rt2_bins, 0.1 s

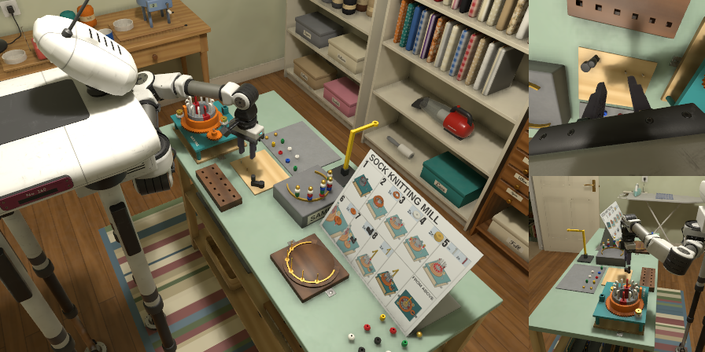R 578 60 118, -1 0 -100, -41 91 0, 35. Base. Camera 66 -939 1083, 36 62 -69, 86 -50 0

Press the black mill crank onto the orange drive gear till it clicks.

0 129 121 127 129 128 92 173 128 128 128
